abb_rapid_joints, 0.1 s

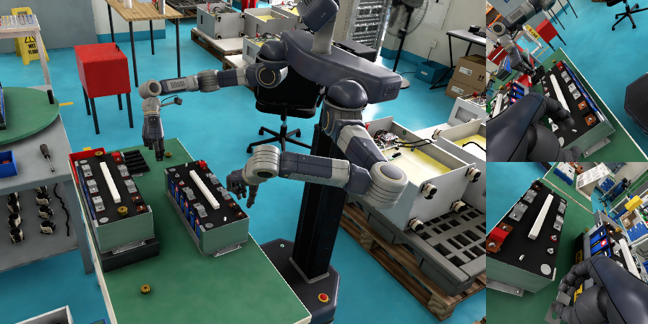R joints 51 71 -76 70 99 -78 -62, 540 -229 161, 0 0 -100, 24 97 0, 14, tips 15 33 124, 23 62 125, 6 62 125, -10 43 56, -22 42 51. L joints 69 85 -83 97 118 -80 -63, 413 227 233, 0 0 -100, 0 100 0, 29, tips 15 -25 124, 23 -68 125, 6 -69 125, -10 -41 66, -22 -39 60. Torso joints 610. Base. Camera 869 1010 962, -41 -73 -55, -89 46 6
T_ROB_R: MoveAbsJ [50.7,71.0,-75.6,70.3,99.5,-78.0,-62.2], vmax, fine, tool0;
T_ROB_R: g_MoveTo 14.3;
T_ROB_R: Set_thumb [14.9,32.7,124.3];
T_ROB_R: Set_index [23.2,62.2,125.0];
T_ROB_R: Set_middle [6.4,61.7,125.0];
T_ROB_R: Set_ring [-10.1,42.5,55.9];
T_ROB_R: Set_little [-21.9,41.7,51.0];
T_ROB_L: MoveAbsJ [68.6,84.7,-83.0,96.5,118.2,-80.3,-63.3], vmax, fine, tool0;
T_ROB_L: g_MoveTo 29.0;
T_ROB_L: Set_thumb [15.2,-24.7,124.4];
T_ROB_L: Set_index [23.4,-68.4,125.0];
T_ROB_L: Set_middle [6.3,-69.1,125.3];
T_ROB_L: Set_ring [-10.2,-40.7,65.6];
T_ROB_L: Set_little [-21.7,-38.7,59.8];
Set_torso [610.3];
Set_base [0.0,0.0,0.0];

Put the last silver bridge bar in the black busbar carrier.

T_ROB_R: MoveAbsJ [46.5,71.2,-75.9,73.7,99.4,-78.1,-60.1], vmax, fine, tool0;
T_ROB_R: g_MoveTo 0.0;
T_ROB_R: Set_thumb [16.0,44.5,120.4];
T_ROB_R: Set_index [22.6,57.0,123.5];
T_ROB_R: Set_middle [6.1,55.7,122.5];
T_ROB_R: Set_ring [-10.2,42.7,55.7];
T_ROB_R: Set_little [-21.6,41.7,50.9];
T_ROB_L: Set_thumb [14.9,-24.3,124.4];
T_ROB_L: Set_middle [6.3,-68.6,125.3];
T_ROB_L: Set_ring [-10.2,-40.7,65.7];
T_ROB_L: Set_little [-21.5,-38.7,60.0];
Set_base [0.0,0.1,0.0];
